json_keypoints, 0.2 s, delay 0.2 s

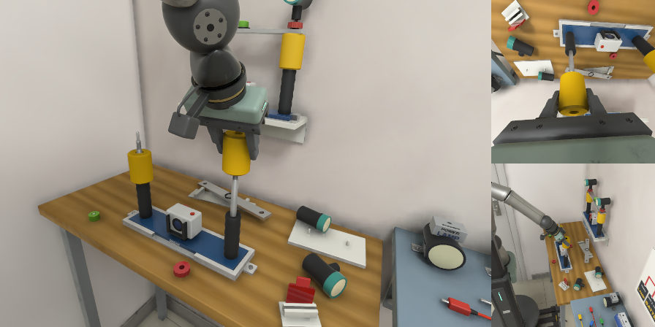R -21 -456 250, 7 -55 -83, 99 13 0, 49. Base. Camera -216 -95 394, 41 -83 -38, -88 -46 7
{"arm": {"points": [-29.8, -389.9, 349.6, -55.1, -460.7, 250.0, 13.0, -451.8, 250.0]}, "base": [0.0, 0.0, 0.000]}

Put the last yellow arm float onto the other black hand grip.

{"arm": {"points": [-29.5, -389.7, 302.0, -52.4, -460.2, 202.3, 10.7, -451.9, 202.4]}, "base": [0.0, 0.1, 0.000]}
